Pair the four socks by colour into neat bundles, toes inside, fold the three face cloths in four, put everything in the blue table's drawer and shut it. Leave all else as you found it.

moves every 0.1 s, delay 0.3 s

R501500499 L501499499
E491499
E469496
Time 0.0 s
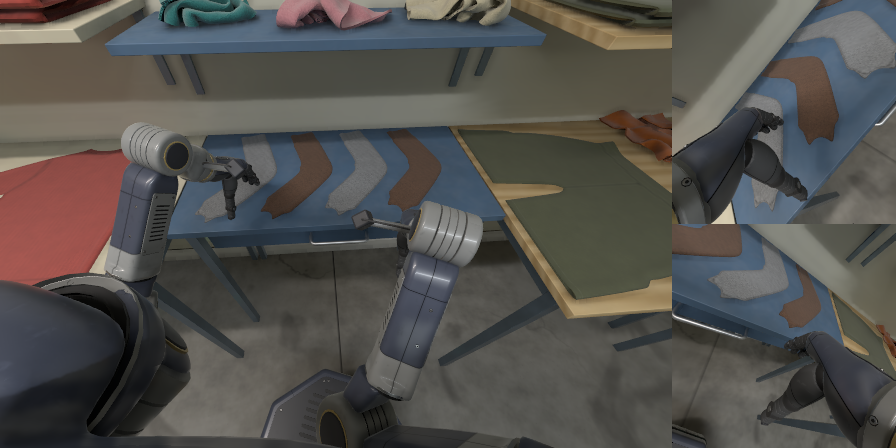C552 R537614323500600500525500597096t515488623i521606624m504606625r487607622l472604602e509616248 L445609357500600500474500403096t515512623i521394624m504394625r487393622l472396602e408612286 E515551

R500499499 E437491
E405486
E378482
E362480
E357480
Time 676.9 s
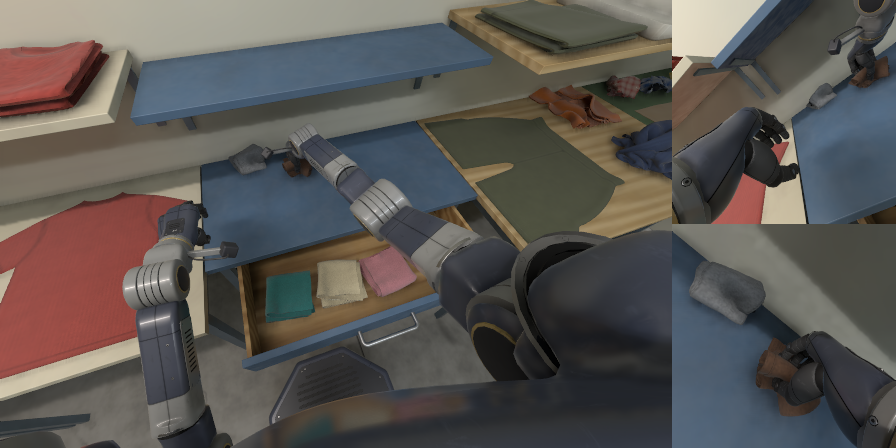C556 R467654412497600508466492594011t517533623i526559625m504560624r488558622l473558609e523596320 L422626332486588544526547416041t515481625i521426625m504425625r488425622l472423610e449634222 E482556

Rl500498500
Ri498475490
Ri500474489l500499500
Rt504536482m501489495r501496499l500499500
hold
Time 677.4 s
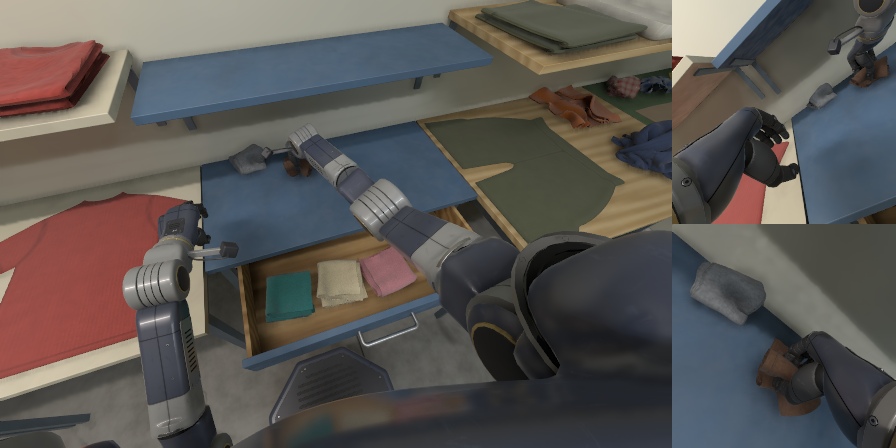C556 R467654412497600508466492594011t516534623i520561626m504559625r487557621l473555609e523596320 L422626332486588544526547416041t515481625i521426625m504425625r488425622l472423610e449634222 E482556

hold
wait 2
R504503497m500489496
R504501496
R505496495
R505491495500501500500t504537482i501474489m501489495l500499500
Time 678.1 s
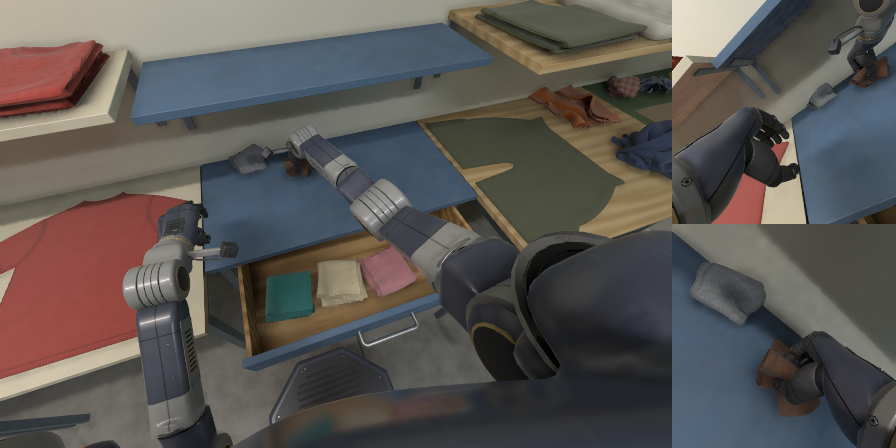C556 R467653412497600508466492594011t516534623i519560626m504559625r487557621l473554609e523596320 L422626332486588544526547416041t515481625i521426625m504425625r488425622l472423610e449634222 E482556

R505486494501501501500r501496499
R505483493501501501500i501473489
R505483492502501501500m502488495
R506483491r500496498
R507485490502501501500t504538481m501488495l500499500
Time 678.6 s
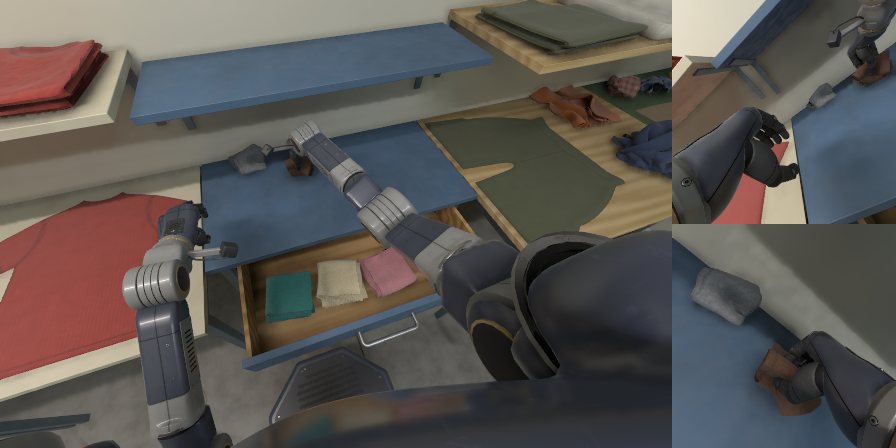C556 R469649410497600508467491594010t516534624i518561626m503558625r488555621l473553609e527600319 L422626332486588544526547416041t515481625i521426625m504425625r488425622l472423610e449634222 E482556

R507485490503501501500i500473488
R508486489503501501500
R508486488503502501500i500472488
R509489489503502501500i500472488
R508491490503501501500
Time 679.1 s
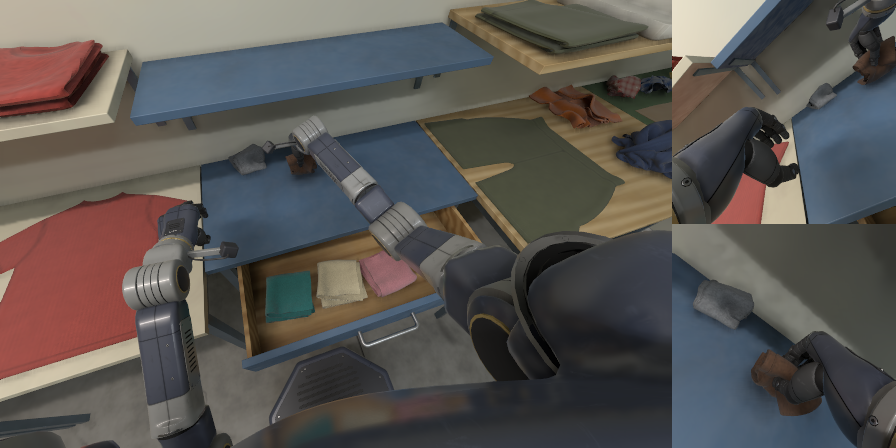C556 R472640405495599513468486594010t516534624i520560627m503558625r488555621l473552609e533607315 L422626332486588544526547416041t515481625i521426625m504425625r488425622l472423610e449634222 E482556

R506493493m501487495
R503495495501500500500l500499500
hold
Rt504539481
Ri499471488m502487494
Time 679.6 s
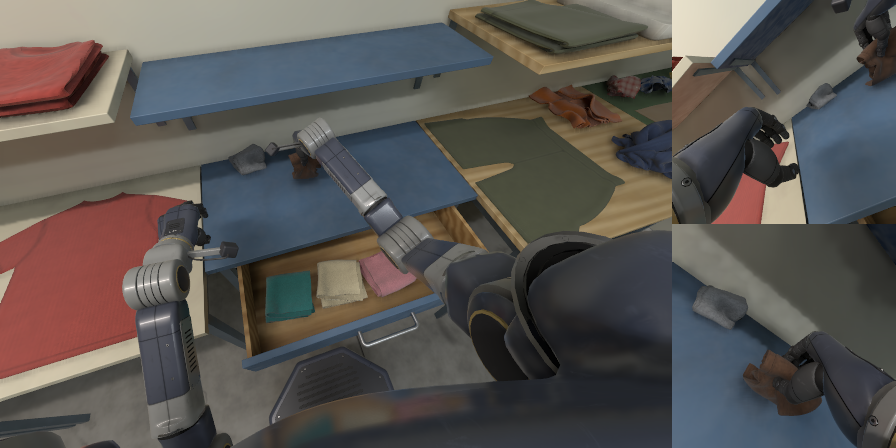C556 R475636401494598518470481594010t516534624i520560627m503558626r488555621l473552609e537613311 L422626332486588544526547416041t515481625i521426625m504425625r488425622l472423610e448634222 E482556

R501499499
Rt504539480l500499500
Rt504540480i498471487
Rm500486494
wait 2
R500499499i497471487l500499500
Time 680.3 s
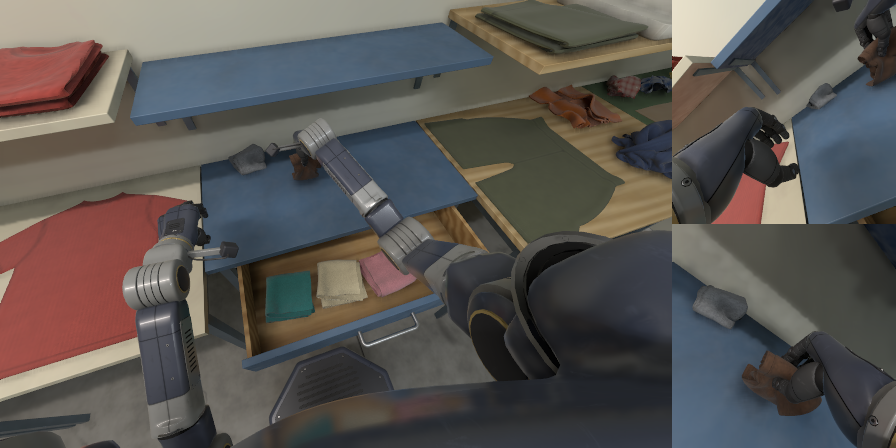C556 R476635401494598518470481594010t517534624i522559627m505558626r488555621l473550609e537613311 L422626332486588544526547416041t515481625i521426625m504425625r488425622l472423610e449634222 E482556

Rm501486493
hold
R502497497501501500500
R505495495
R510490492502501501500
R515484488503501501500
R520481484504502501500
R524480482504502501500
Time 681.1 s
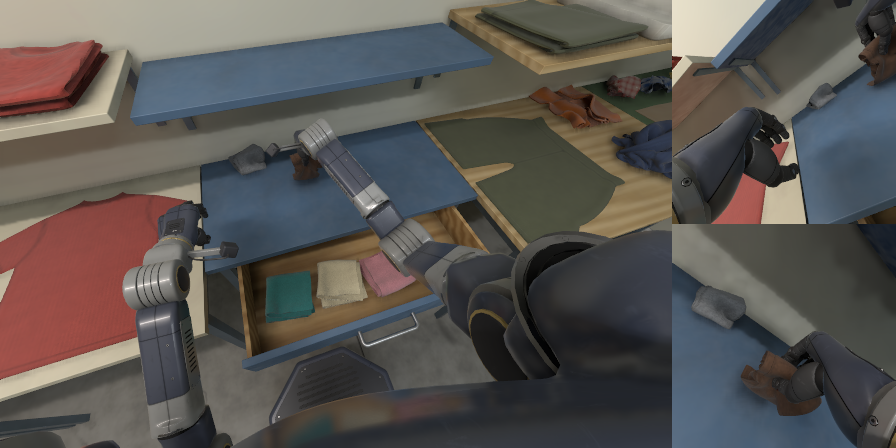C556 R477634399494598520471479594010t517533624i521559627m505558626r488555621l473549609e538614310 L422626332486588544526547416041t515481625i521426625m504425625r488425622l472423610e449634222 E482556

R526484482503501501500
R527489483502501500500
R528493483502502500500
R529496484502502501500
R531497485
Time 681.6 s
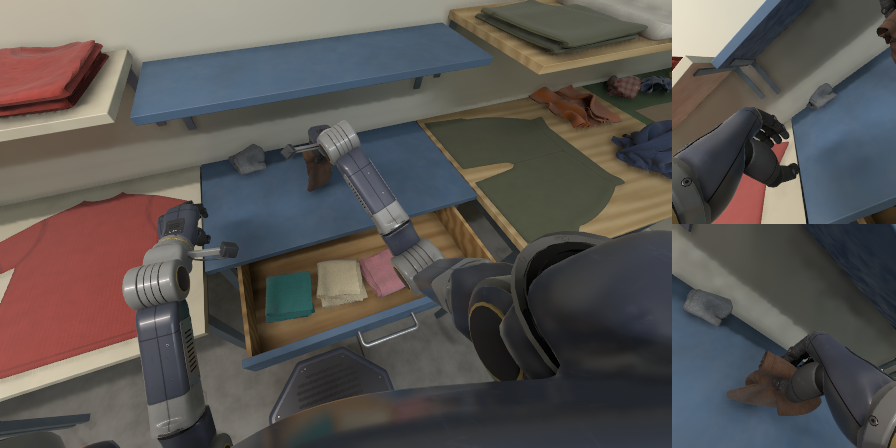C556 R489625391492596526474472593010t516534624i521559627m505558627r488555621l473549609e544620303 L422626332486588544526547416041t515481625i521426625m504425625r488425622l472423610e448634222 E482556

R532497485501500500500
R532497485502501500500
R533498486e511508480
R534498487501501500500
R535498487501501500500
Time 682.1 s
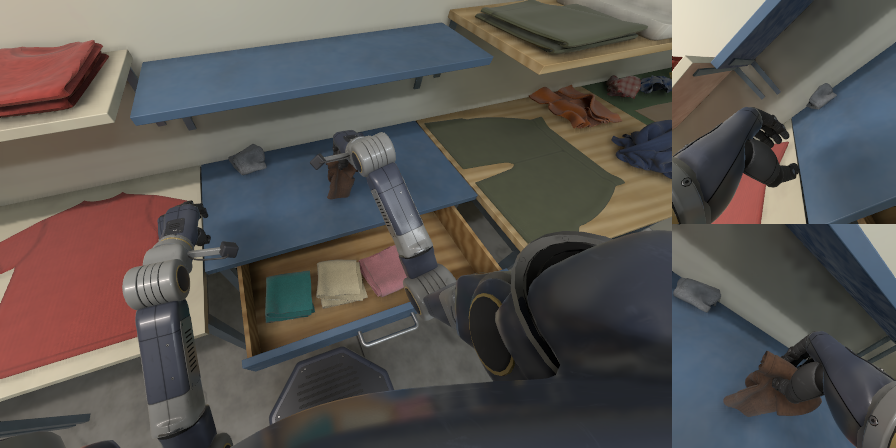C556 R506622383492595530476469592010t516534624i522559627m505558627r488555621l473549609e550627292 L422626332486588544526547416041t515481625i521426625m504425625r488425622l472423610e448634222 E482556

R535498486
R535498486501500500500
R534498487501501500500
R534499487501501500500
R534500486
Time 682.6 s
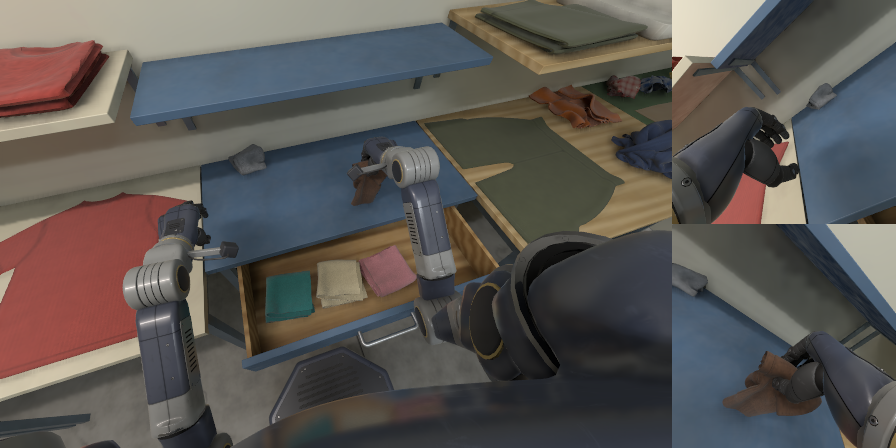C556 R525622376492594532478467592010t516534624i522559627m505558627r488555621l473549609e554631280 L422626332486588544526547416041t515481625i521426625m504425625r488425622l472423610e448634222 E482556

R534500486501500500500
R534500486
R535502485501500500500
R536503485
R537505484501500500500
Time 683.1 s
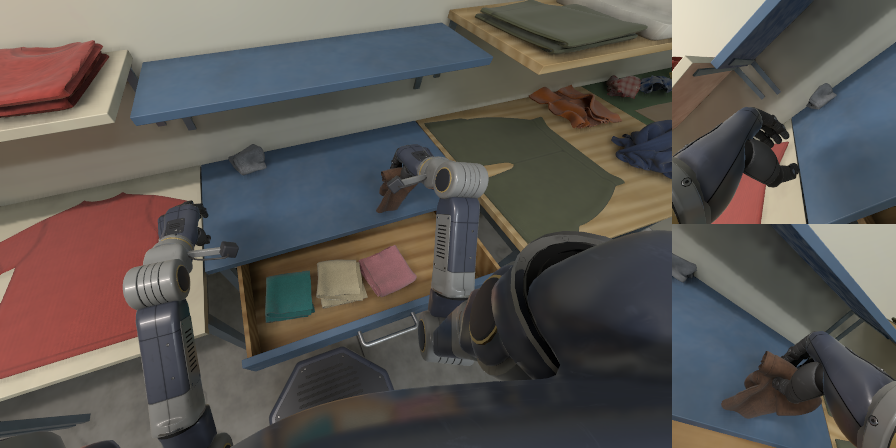C556 R544622369492594534478465591010t516534624i522559627m505558627r488555621l473549609e554633271 L422626332486588544526547416041t515481625i521426625m504425625r488425622l472423610e448634222 E482556

R536506485
R535508485501499501500
R533509486
R531509486
R527510487501500500500
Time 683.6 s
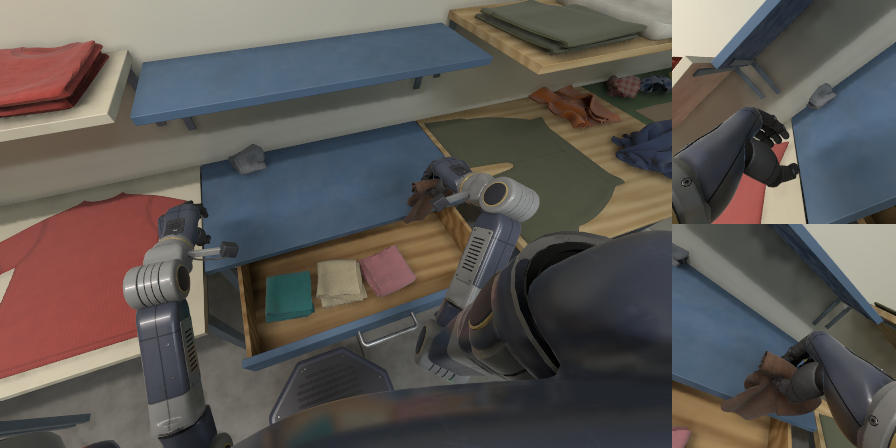C556 R564624361492593535478464591010t516534624i522559628m505558627r488555621l473549609e553634266 L422626332486588544526547416041t515481625i521426625m504425625r488425622l472423610e448634222 E482556

R523511488
R520516488501500500500
R518520489501499500500
R516526490501499500500
R514531491501500500500
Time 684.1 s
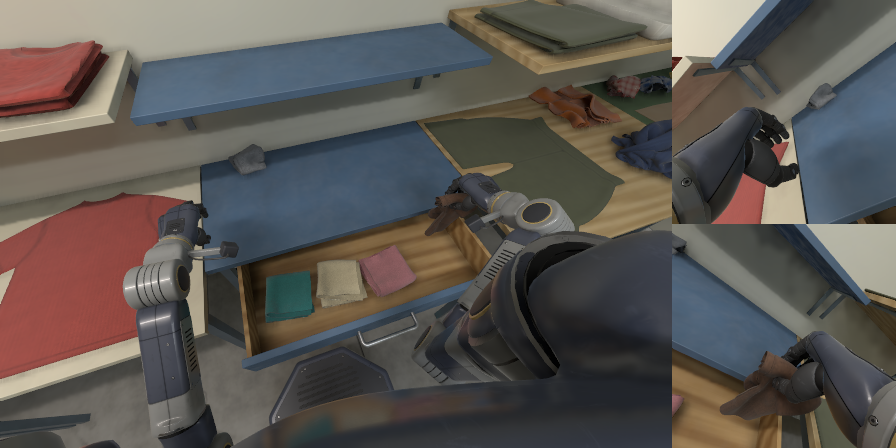C556 R578630355490593537478462590010t516534624i522559628m505558627r488555621l473549609e552634264 L422626332486588544526547416041t515481625i521426625m504425625r488425622l472423610e448634222 E482556

R511532492502500500500
R509530493
R505524495501500500500
R503515496
R501507497501500500500
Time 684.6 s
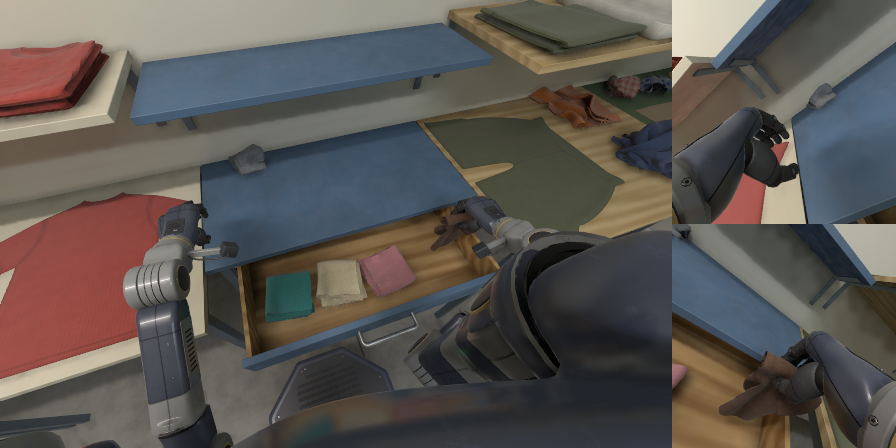C556 R587645350490592539477460589010t516534624i522559628m505558627r488555621l473549609e548634260 L422626332486588544526547416041t515481625i521426625m504425625r488425622l472423610e448634222 E482556

R500502499
hold
hold
hold
hold
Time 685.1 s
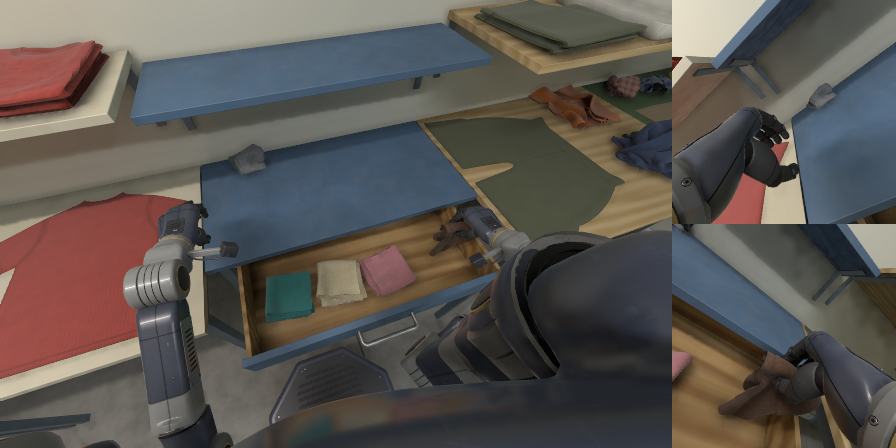C556 R588653349489591540476459588010t516534624i522559628m505558627r488555621l473549609e546634259 L422626332486588544526547416041t515481625i521426625m504425625r488425622l472423610e448634222 E482556

hold
R499498499
hold
hold
hold
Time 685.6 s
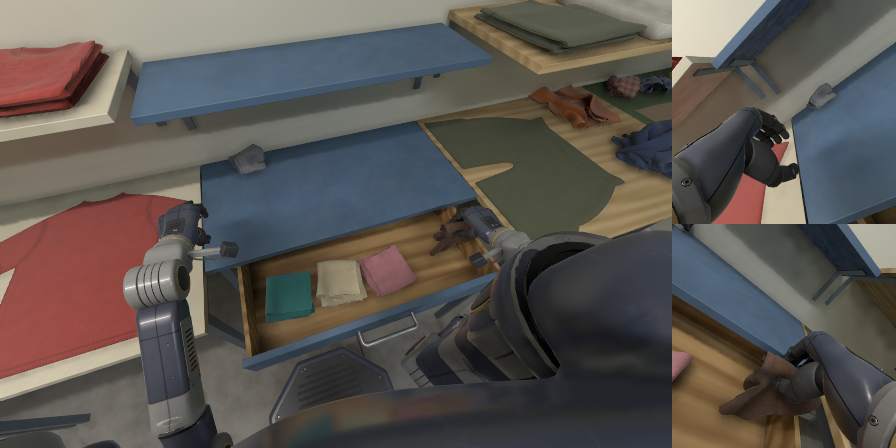C556 R588653349490591540476459588010t516534624i522559628m505558627r488555621l473549609e546634259 L422626332486588544526547416041t515481625i521426625m504425625r488425622l472423610e448634222 E482556

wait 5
R499500500
R498502502501499501500
R498503503
R499502503501500500500
R499502503
R498503503502500500500
R498503503
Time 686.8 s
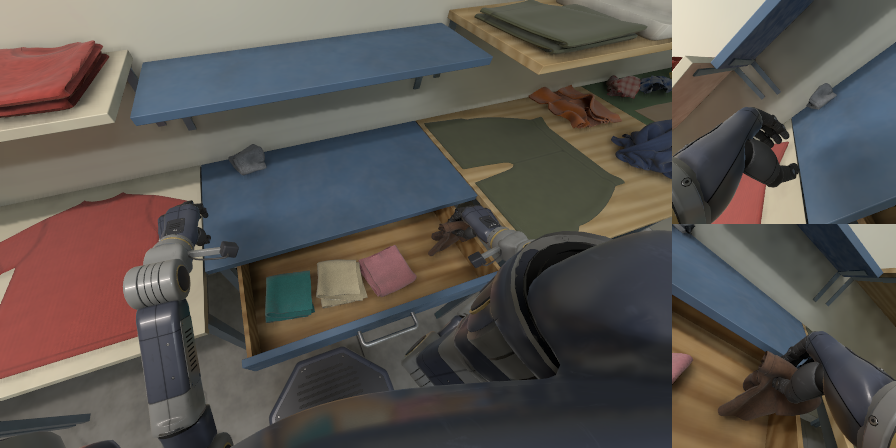C556 R588654350488591540476459588010t516534624i522559628m505558627r488555621l473549609e547634259 L422626332486588544526547416041t515481625i521426625m504425625r488425622l472423610e448634222 E482556

R498503503
R499503503501500501500
R499503502
R498503502501500500500
R498503503
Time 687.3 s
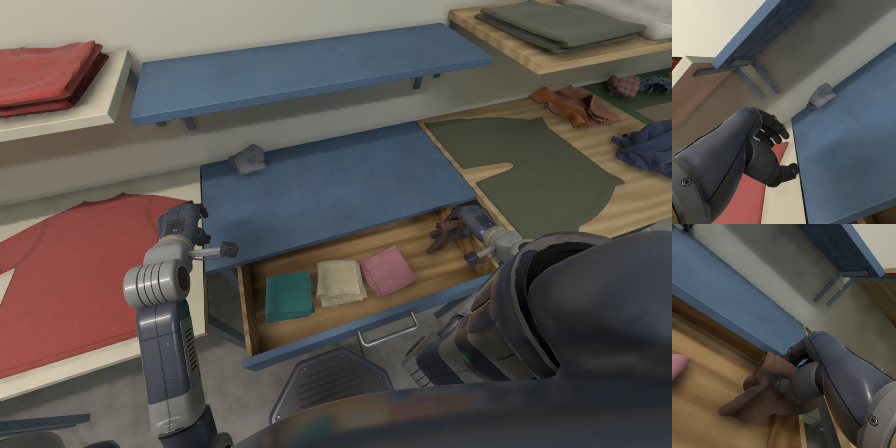C556 R587656352489590541476457587009t516534624i522559628m505558627r488555621l473549609e546634259 L422626332486588544526547416041t515481625i521426625m504425625r488425622l472423610e448634222 E482556

R498503503501500500500
R499503503502500500500
R498503503
R498503503
R498503502501500501500
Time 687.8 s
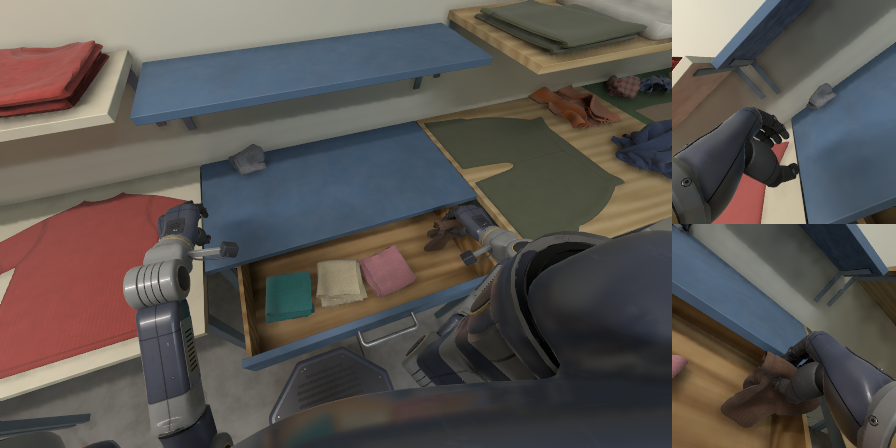C556 R586658354488590542476456587009t516534624i522559628m505558627r488555621l473549609e547634259 L422626332486588544526547416041t515481625i521426625m504425625r488425622l472423610e448634222 E482556

R499503502
R499503502501500500500
R499503503
R499504503501500500500
R498503502
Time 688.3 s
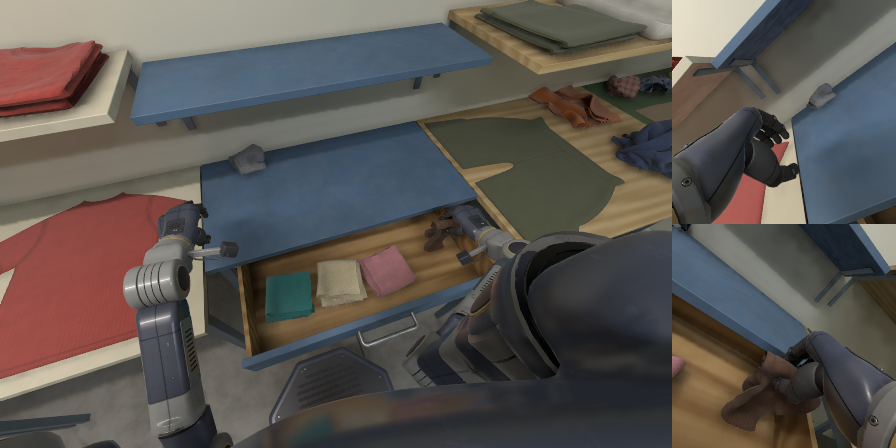C556 R585660356487589544476455586009t516534624i522559628m505558627r488555621l473549609e547634260 L422626332486588544526547416041t515481625i521426625m504425625r488425622l472423610e448634222 E482556

R498503502501500500500
R499503502
R499503502501500500500
R499504502
R498504502501500500500
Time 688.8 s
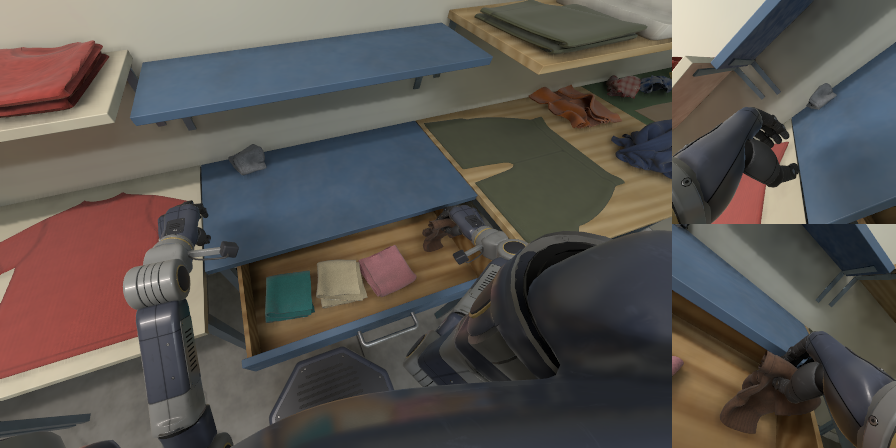C556 R584662358487589544476454585009t516534624i522560628m505558627r488555621l473549609e547634260 L422626332486588544526547416041t515481625i521426625m504425625r488425622l472423610e448634222 E482556

R498503503
R499503502501500500500
R499503502
R499504502501500501500
R498504502
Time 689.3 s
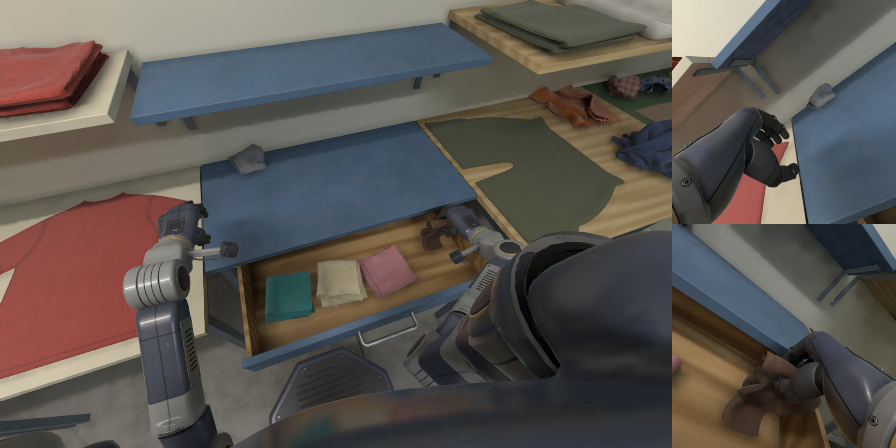C556 R584665360487588545476453585009t516534624i522560628m505558627r488555621l473549609e548634260 L422626332486588544526547416041t515481625i521426625m504425625r488425622l472423610e448634222 E482556

R499504502501500500500
R499503502
R498503502501500500500
R498503501
hold
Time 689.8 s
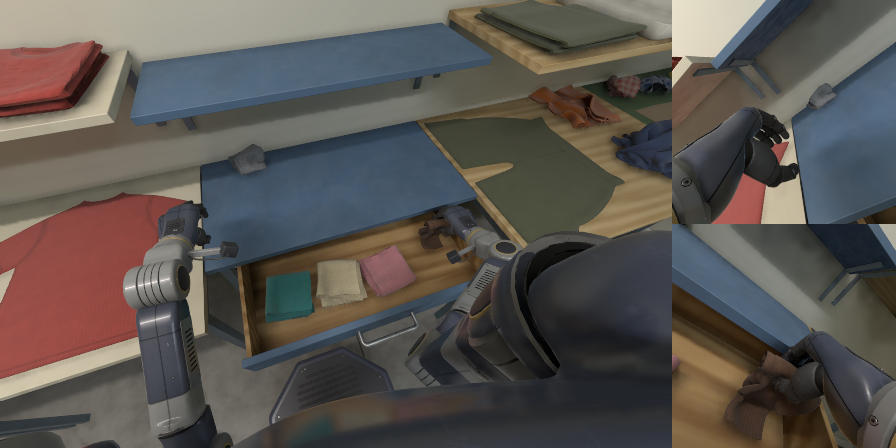C556 R583667361486588546476452585009t516534624i522560628m505558627r488555621l473549609e548634261 L422626332486588544526547416041t515481625i521426625m504425625r488425622l472423610e448634222 E482556

hold
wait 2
R500500498
R501502497499500499500
R501503496497501499500
R501503497497501499500
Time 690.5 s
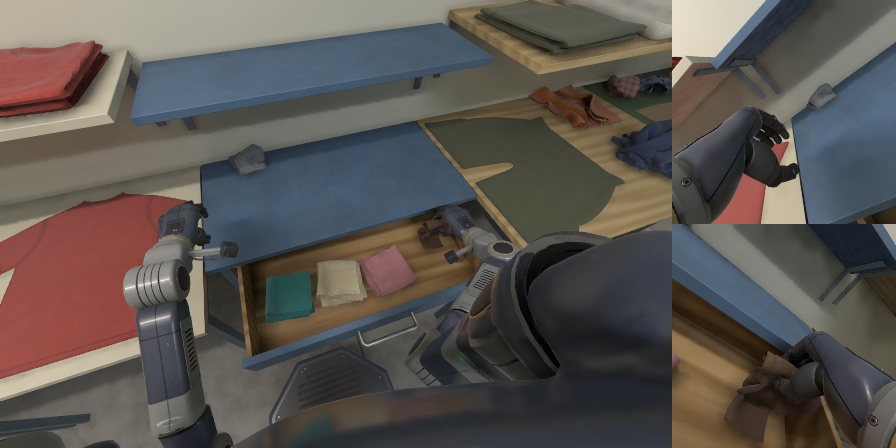C556 R583669362486588546476452584009t517534624i522560628m505558627r488555621l473549609e548634261 L422626332486588544526547416041t515481625i521426625m504425625r488425622l472423610e448634222 E482556

R501504497498500499500
R501503497498500499500
R501503496497500499500
R500503496497500499500
R501504497497500499500
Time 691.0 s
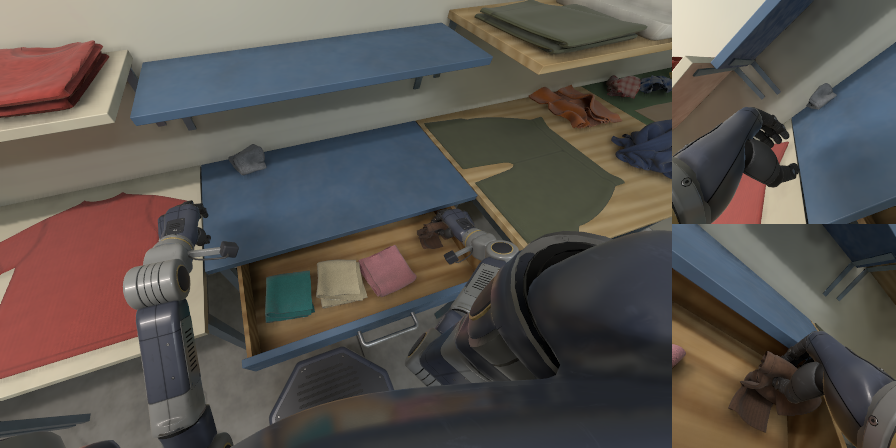C556 R583671361488590543476456586009t516534624i522560628m505558627r488555621l473549609e548634261 L422626332486588544526547416041t515481625i521426625m504425625r488425622l472423610e448634222 E482556

R500504497497500499500
R500504498497500499500
R500504497497500499500
R501504497498500499500
R501504497498500499500
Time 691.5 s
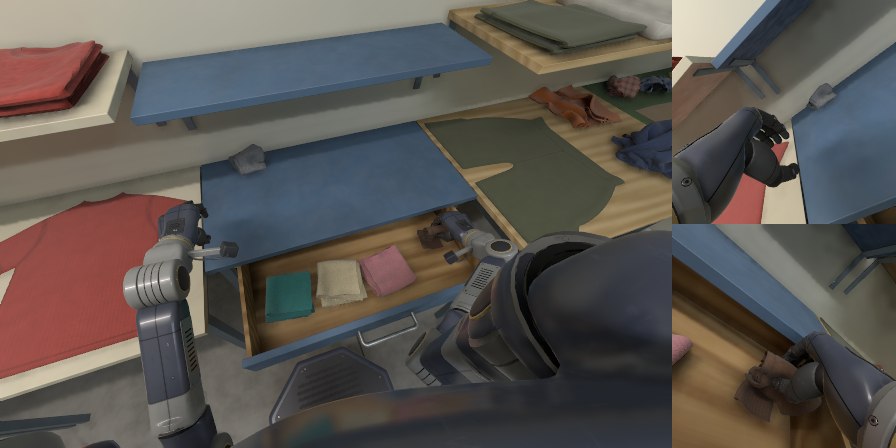C556 R584674359490593536475462589009t516534624i522559628m505558627r488555621l473549609e548634261 L422626332486588544526547416041t515481625i521426625m504425625r488425622l472423610e448634222 E482556

R501504498497500499500
R500504498497500499500
R500504498497500500500
R500504498497500500500t504541479
R500504498497500499500
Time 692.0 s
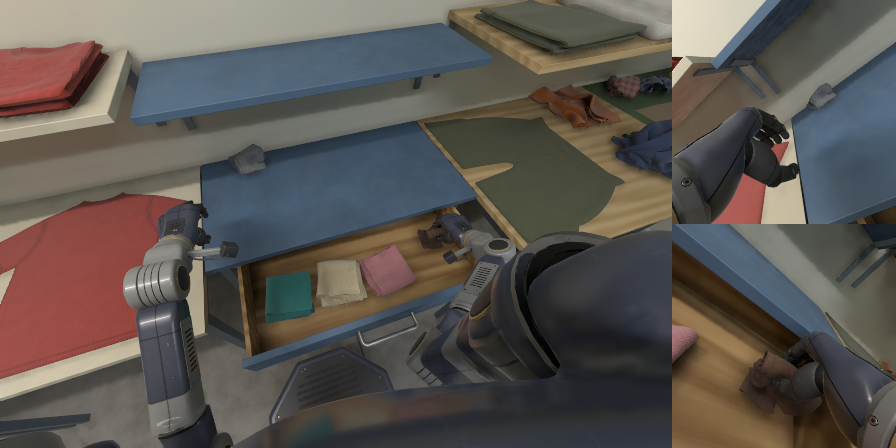C556 R584676358492595531474468591010t516534624i522559627m505558627r488555621l473549609e549634261 L422626332486588544526547416041t515481625i521426625m504425625r488425622l472423610e448634222 E482556

R500504498497501499500
R501504498497501499500
R501504498497500499500
R500505498497500499500
R500505498497500499500
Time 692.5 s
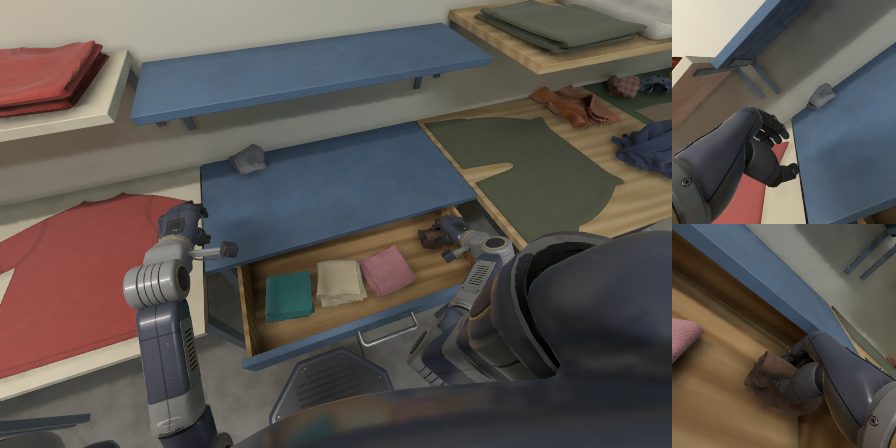C556 R584679357493596526475473593010t516534624i521559627m505558627r488555621l473549609e549634262 L422626332486588544526547416041t515481625i521426625m504425625r488425622l472423610e448634222 E482556

R500505498497500499500
R500505499497500499500
R500505499497500499500
R500505499
R499504499498500500500
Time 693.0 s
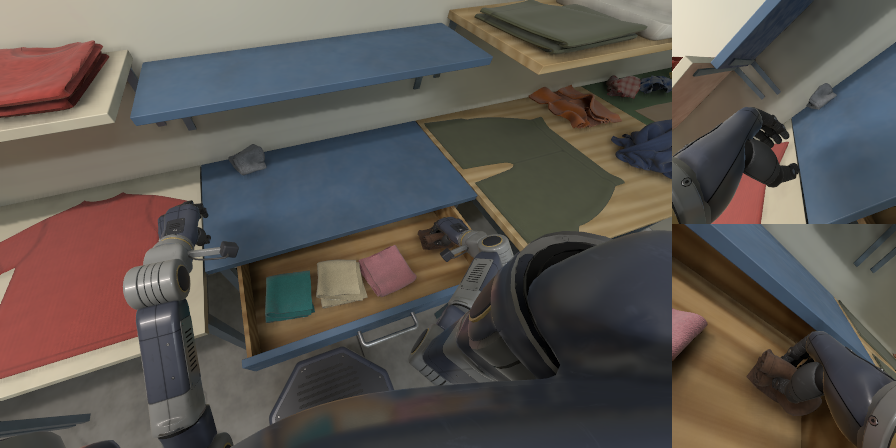C556 R585682357495598520474479594010t516533625i521559627m505558626r488555621l473549609e550634263 L422626332486588544526547416041t515481625i521426625m504425625r488425622l472423610e448634222 E482556

hold
R500502499
hold
hold
R500500499500500500500
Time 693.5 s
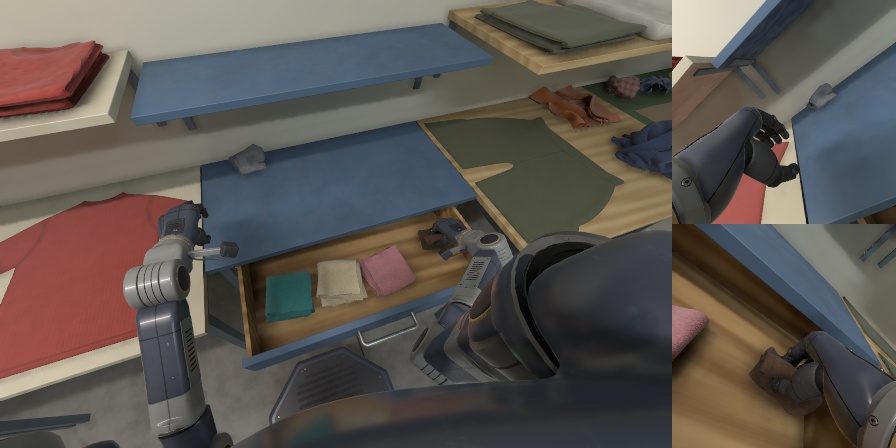C556 R585684357495598517474482595010t516533625i521559627m505558626r488554621l473549609e551634264 L422627332486588544526547416041t515481625i521426625m504425625r488425622l472423610e448634222 E482556

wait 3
Rt504541480
Rt503534485i498478491m500491495r500502500l498504501
R500502499t500508497i500501498m499509499r500512502l496517503
Rt499478501i501526500m499522500r500531502l498535501
Rt499469500i502529498m500526500l500534499
Rt499466499i500528497m500523499r501519500
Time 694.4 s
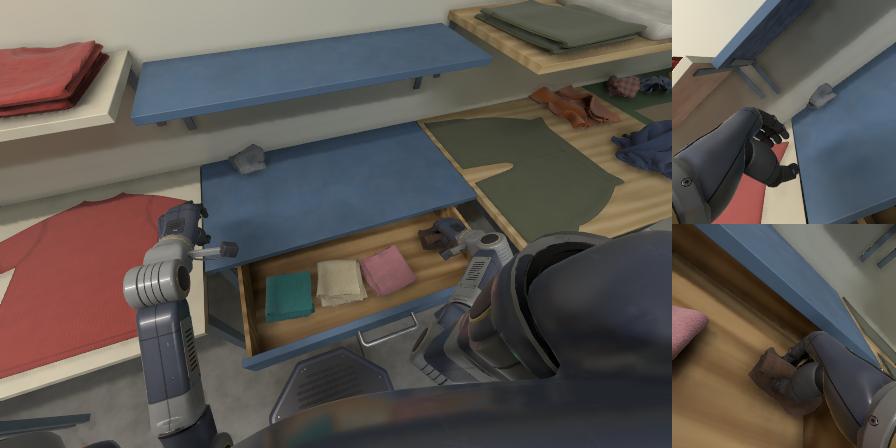C556 R585683357495598517474482595010t516533625i519559627m505558626r488556621l472551610e551634263 L422626332486588544526547416041t515481625i521426625m504425625r488425622l472423610e448634222 E482556

Rt500482498i500513498m500520498r500511498l502512497
Rt500496499i500503499m500508499l502506498
Rt500502500m500501500
Ri500498500r500501500
hold
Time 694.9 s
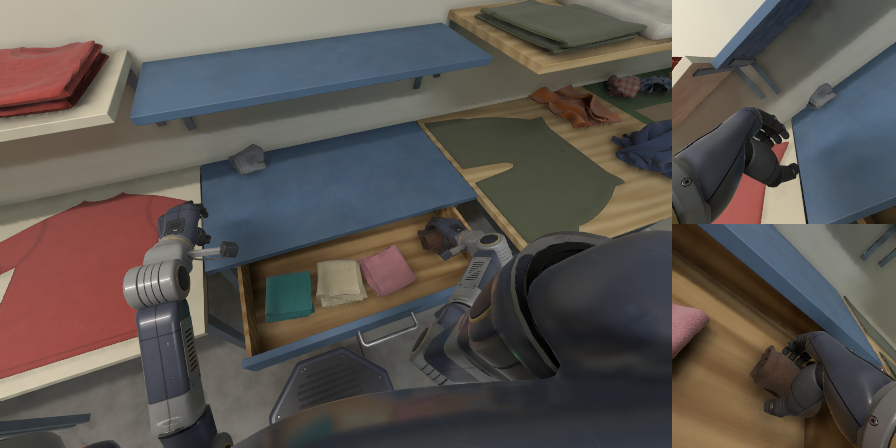C556 R585684356495598517474482595077t515500624i521592625m504592625r488588622l471590609e551634263 L422626332486588544526547416041t515481625i521426625m504425625r488425622l472423610e448634222 E482556

Rt500501500
R500498499
hold
hold
R499498499
hold
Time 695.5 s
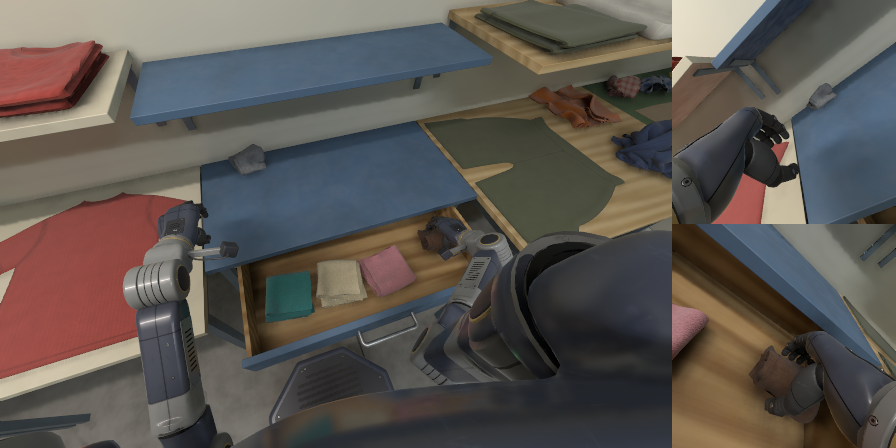C556 R585684356495598517474482595072t515503624i521590625m504591625r488591621l472592608e551634263 L422626332486588544526547416041t515481625i521426625m504425625r488425622l472423610e448634222 E482556

hold
R500499500
hold
R500498500
hold
R500498499
hold
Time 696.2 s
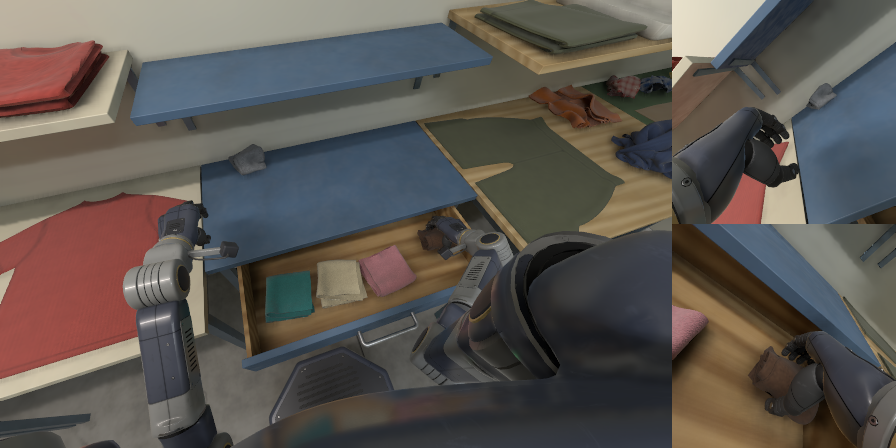C556 R585683357495598517474482595072t515503624i521590625m504591625r488591621l472592608e551634263 L422626332486588544526547416041t515481625i521426625m504425625r488425622l472423610e448634222 E482556

hold
R499498499
hold
hold
R500499500
hold
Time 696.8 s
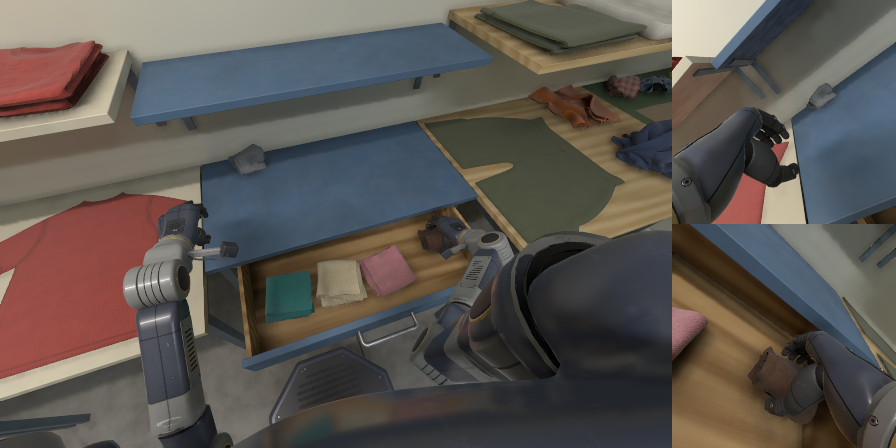C556 R585683357495598517474482595072t515503624i521590625m504591625r488591621l472593608e551634263 L422626332486588544526547416041t515481625i521426625m504425625r488425622l472423610e448634222 E482556

R500498499
hold
R500499499
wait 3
R500497499501499500500
R500494499
R500493499502500500500
R499494499
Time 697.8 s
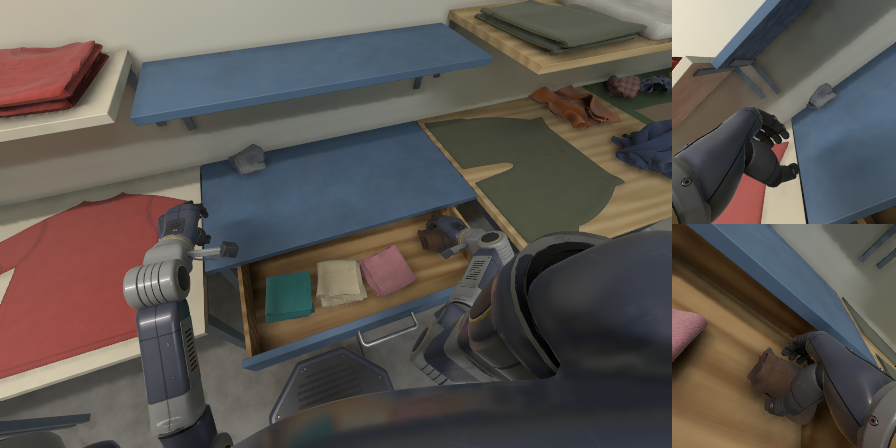C556 R585682357495598517474482595072t515503624i521590625m504591625r488591621l472593608e551634263 L422626332486588544526547416041t515481625i521426625m504425625r488425622l472423610e448634222 E482556

R499494499502500500500
R499494499502500501500
R500494498502500501500
R500493498
R500493499502500500500
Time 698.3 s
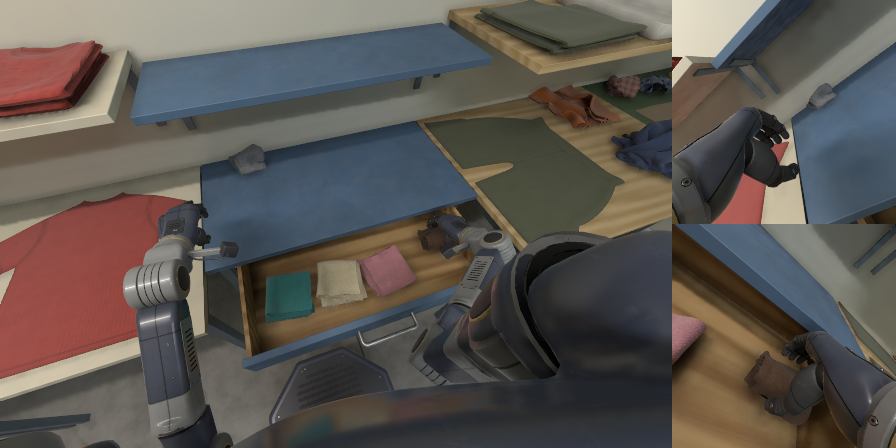C556 R585679357495598520473480594072t515503624i521590625m504591625r488591621l472593608e550634263 L422626332486588544526547416041t515481625i521426625m504425625r488425622l472423610e448634222 E482556

R499494499502500501500
R500494498502500501500
R500494499
R500494499502500500500
R499494499
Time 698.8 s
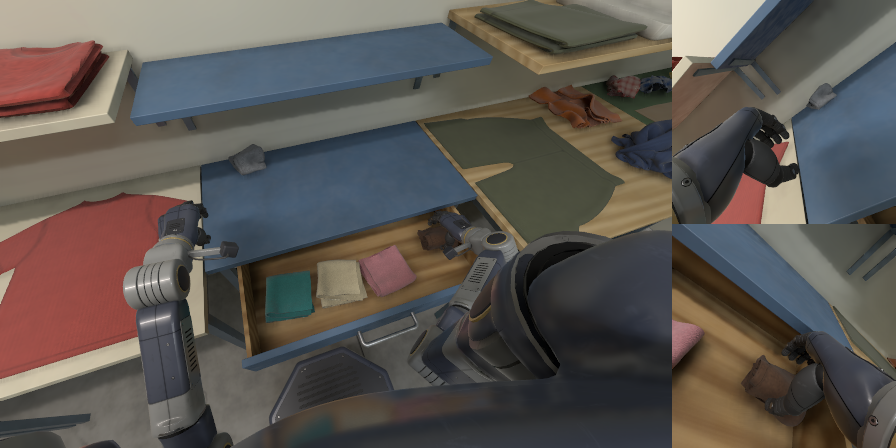C556 R584676357494597523473476593072t515503624i521590625m504591625r488591621l472593608e550634262 L422626332486588544526547416041t515481625i521426625m504425625r488425622l472423610e448634222 E482556

R500494498502500500500
R500494498502500501500
R500494498502500501500
R499494498
R499494498501500500500
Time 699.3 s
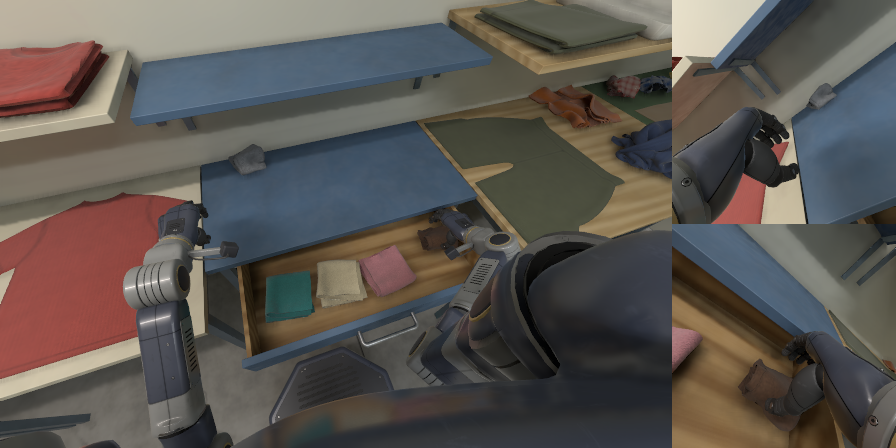C556 R584673356493596526473473593072t515503624i521590625m504591625r488591621l472593608e549634261 L422626332486588544526547416041t515481625i521426625m504425625r488425622l472423610e448634222 E482556

R500494498502500501500
R500494498502500501500
R500494498502500500500
R500494498502500500500
R500494497
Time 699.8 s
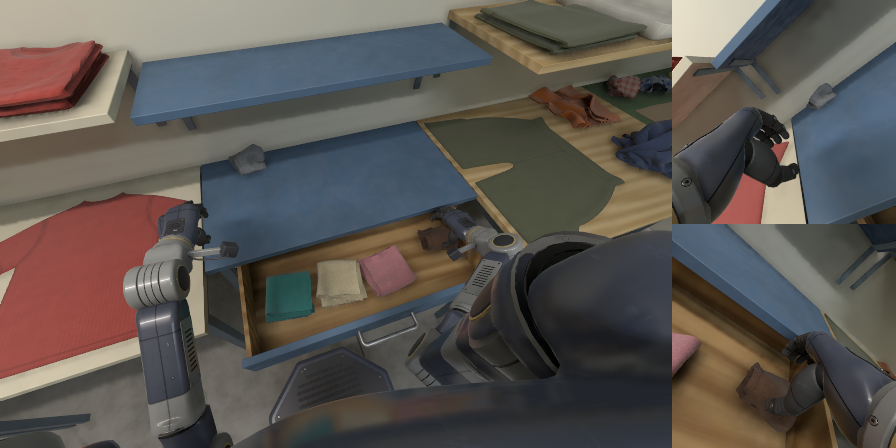C556 R584670356492595529474470592072t515503624i521590625m504591625r488591621l472593608e548634261 L422626332486588544526547416041t515481625i521426625m504425625r488425622l472423610e448634222 E482556

R500494497501500501500
R500494497502500501500
R500494497
R500494497502500500500
R500494497
